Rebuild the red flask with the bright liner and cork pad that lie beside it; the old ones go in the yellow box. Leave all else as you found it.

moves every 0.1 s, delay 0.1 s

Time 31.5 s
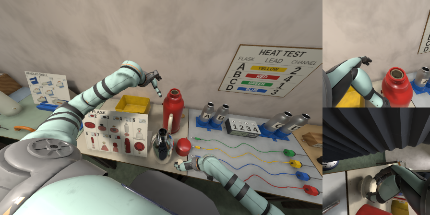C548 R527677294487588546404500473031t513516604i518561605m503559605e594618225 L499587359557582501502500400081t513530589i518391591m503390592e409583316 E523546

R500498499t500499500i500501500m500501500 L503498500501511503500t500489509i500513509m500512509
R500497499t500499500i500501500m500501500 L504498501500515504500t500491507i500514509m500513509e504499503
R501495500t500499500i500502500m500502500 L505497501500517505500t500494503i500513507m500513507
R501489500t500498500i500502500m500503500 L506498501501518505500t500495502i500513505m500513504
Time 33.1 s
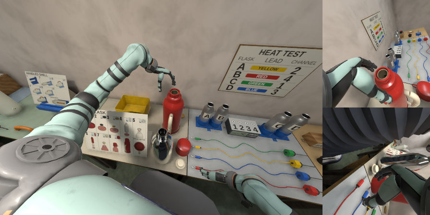C548 R563664280508588547401500516060t512503604i518576606m504576606e612603194 L507586362519594472417500444076t513505604i518417605m503416605e424578326 E523546

R525495488500510500500 L506498500505517502500
R514497493501505499500 L505498501505518502500
R504499498501502499500 L505498501505518502500
L505498500505517501500
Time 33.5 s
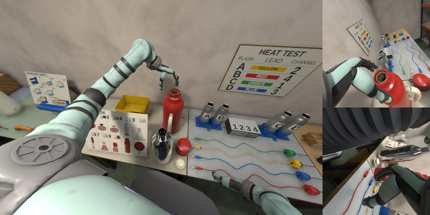C548 R574661274514588546405500531060t512503604i518576606m504576606e613597185 L509586363508596474405500469076t513505604i518417605m503416605e431576329 E523546

L505498500505517501500
L505498500505518501500
L505497499505518500500
L505497499505518499500
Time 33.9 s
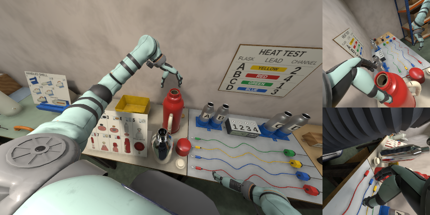C548 R574662274515588546405500531060t512503604i518576606m504576606e613597184 L511586363501598480400500496076t513505604i518417605m503416605e437573331 E523546

L505498500505518500500
L505498500505517500500
L504498500505517499500
L504498500504518498500
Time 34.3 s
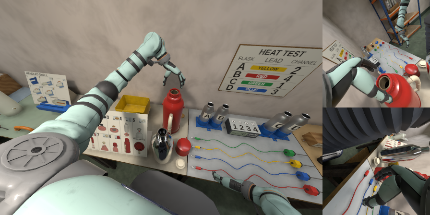C548 R574662274515588546405500531060t512503604i518576606m504576606e613597184 L514585364497599488403500524076t513505604i518417605m503416605e444571332 E523546

L504498500504518498500e518497500
L503499500505518498500
L504498499505517498500
L503498499504515498500
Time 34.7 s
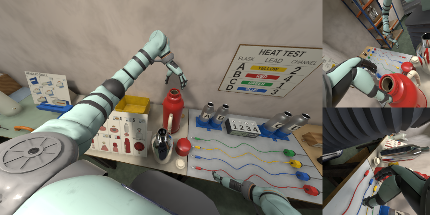C548 R574662274515588546405500531060t512503604i518576606m504576606e613597184 L516586364498600495414500550076t513505604i518417605m503416605e451569333 E523546

L501498499503512498500
L499499499501507499500
hold
L499498500
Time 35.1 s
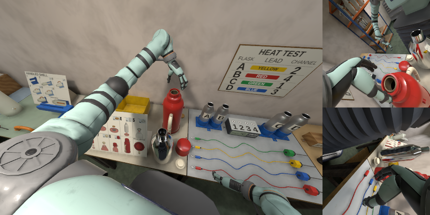C548 R574662274515588546405500531060t512503604i518576606m504576606e613597184 L517586365500600500424500565076t513505604i518417605m503416605e455567333 E523546

hold
hold
hold
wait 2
R498499500 L498499499
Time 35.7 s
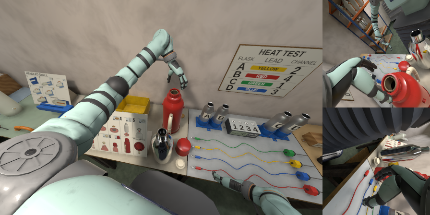C548 R574662274515588546405500531060t512503604i518576606m504576606e613597184 L517585365500600500424500565076t513505604i518417605m503416605e455566333 E523546

hold
R499498499
hold
hold
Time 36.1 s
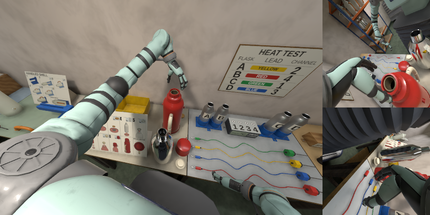C548 R574662274515588546405500531060t512503604i518576606m504576606e613598184 L517586365500600500424500565076t513505604i518417605m503416605e455567333 E523546

L499501498501504500500t500495501i500502500m500502500
L499504498501509500500t500488501i499506501m500504500
L499507499500513500500t500495501i500502501m500502501
L499510499500514500500t500502500i500499500
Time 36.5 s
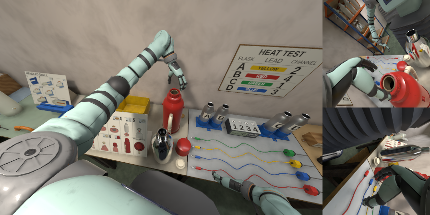C548 R574662274515588546405500531060t512503604i518576606m504576606e613597184 L517587365500600500431500572066t513498605i518420606m503419605e456566333 E523546

L498515499500511500500i500498499m500499500
L499518499500508500500
L498516499
L498512498
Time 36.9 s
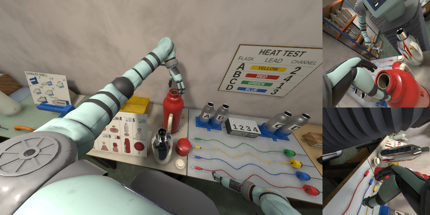C548 R574662274515588546405500531060t512503604i518576606m504576606e612597184 L517594365500600500442500581071t513502605i518419605m503418605e460567332 E523546

L499509499
L499507499
L499504499
hold
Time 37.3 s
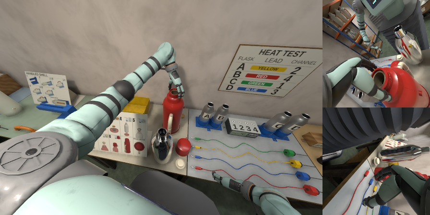C548 R574662274515588546405500531060t512503604i518576606m504576606e613597184 L517599364500600500442500582072t513502605i518418605m503418605e460570332 E523546

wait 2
Lt500497499i500506500m500505500
hold
Lt500497500i500505500m500505500
Lt500495500i500506500m500505500
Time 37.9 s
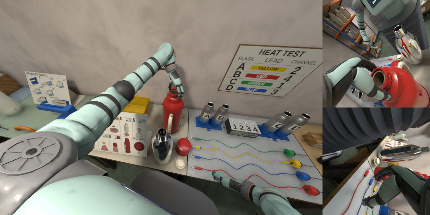C548 R574662274515588546405500531060t512503604i518576606m504576606e613597184 L517599364500600500442500582065t513500604i518423605m503422605e461570331 E523546

Lt500494500m500505500
Li500505500m500505500
Lt499500500i500501500m500505500
Lt500498500i500501500m500501500
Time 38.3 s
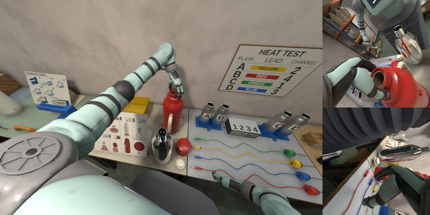C548 R574662274515588546405500531060t512503604i518576606m504576606e612597184 L517599364500600500442500582056t513497604i518428605m503428605e460570331 E523546

Lt501479498i500512499m500505499
Lt503461492i499524496m500511498
Lt504451484i499532492m500517496
Li499532492
L499502499t505451483i499534491m501518496
L499508499t505452482
L499511499500494500500
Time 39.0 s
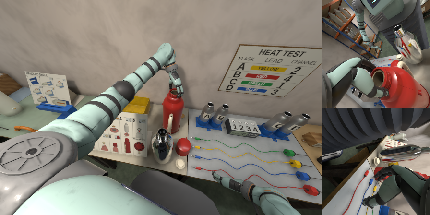C548 R574662274515588546405500531060t512503604i518576606m504576606e613597184 L517599365500600500442500582052t513493605i517429605m502429605e461570331 E523546

L499511499500482500500
L498510501499473500500e480527494
L498510502499471500500
L499509503499470501500t511451483
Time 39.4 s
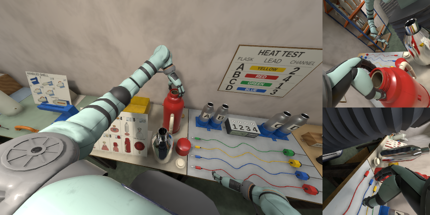C548 R574662275515587546405500531060t512503604i518576606m504576606e613598186 L517600365501600500422500562051t505493603i517430605m503429605e456576332 E523546

L499509503499470501500
L499509502499465500500
L498510502500455500500e475526487
L497510503500449501500e478524486
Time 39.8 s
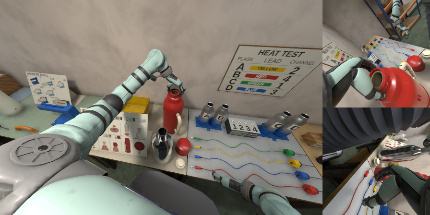C548 R574662275515587546405500531060t512503604i518576606m504576606e613598186 L517600365500600500401500516051t505493604i517430605m503429605e446584329 E523546

L497510503499448500500e483519488
L497510502499448500500e490514491
R499499502 L497510502499447500500e499510495
L497510502499447500500e509507497
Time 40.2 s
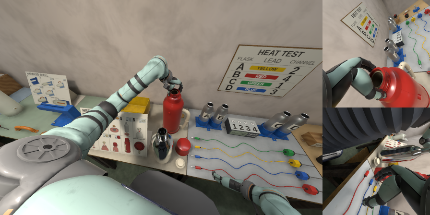C548 R574662275515587546405500531060t512503604i518576606m504576606e612598186 L517600365500600500419500441051t506493604i517430605m503429605e439590325 E523546

L497510501499448501500e519506498
L497510501499453501500e525506497
L497510501500462501500e525508495
L497507501500475501500
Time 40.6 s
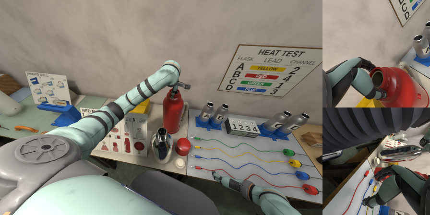C548 R574662275515587546405500531060t512503604i518576606m504576606e612598186 L517600365501600500480500402051t507493604i517430605m503429605e447591325 E523546

L497502500
L497500500
L497501500500499500500
L498501499
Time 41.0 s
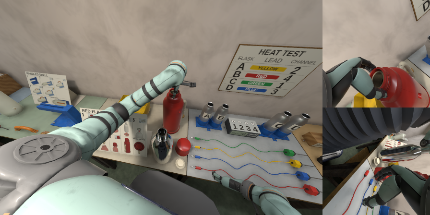C548 R574662275515588546405500531060t512503604i518576606m504576606e612598185 L517599365500600500495500400051t508494604i517430605m503429605e452592323 E523546

hold
hold
L498500499t504473496i500517498m501509499
L497499499t500501500i500501500m500501500
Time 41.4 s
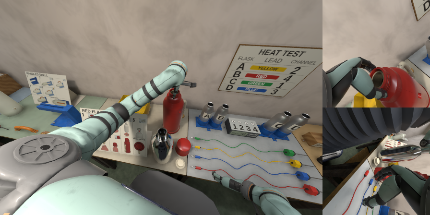C548 R574662274515588546405500531060t512503604i518576606m504576606e612598185 L517599365500600500495500400051t508494604i517430605m503429605e453592323 E523546

L497498499i500499500m500499500
L498497499500502500500t500501500i499499500m500499500
L498497499500512500500t500501500i499498500m500498500
L498498499500525500500t500502500i499498500m500497500
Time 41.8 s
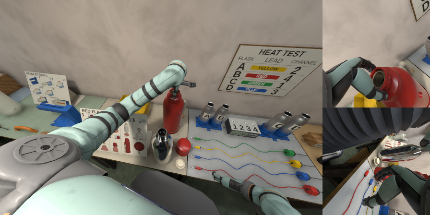C548 R574662274515588546405500531060t512503604i518576606m504576606e612598184 L517599364500600500494500400056t508496604i517427605m503428605e453592323 E523546

L498499499499539500500t502507499i500493500m500492500
L498498499499548500500t503508500i501488500m501489500
L498498499500552499500t503505500i502490500m501492500
L499499500500553499500t502501501i501498500m501498500e491500499
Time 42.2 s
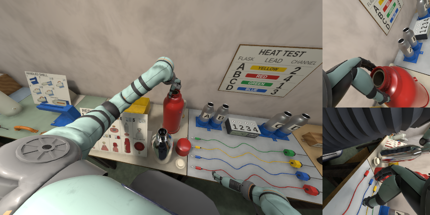C548 R574662274515588546405500531060t512503604i518576606m504576606e613598185 L517599364499600500435499424074t510503604i517416605m503418605e442590324 E523546

L500498500500553499500t502498501i500504500m500502500
L500498500499553499500i500505500m500503500e511491506
L499498500499553499500
L499499499500553499500
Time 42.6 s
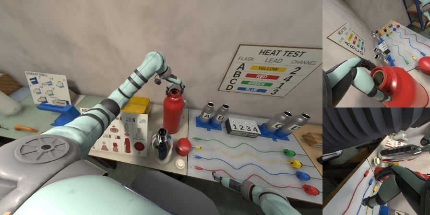C548 R574662274515588546405500531060t512503604i518576606m504576606e613598185 L517599364499600500400499497071t513503605i517419605m503419605e442588325 E523546

L500499499500552500500
L500498499500550500500e536470510
L499497499500542500500
L500498499501531500500
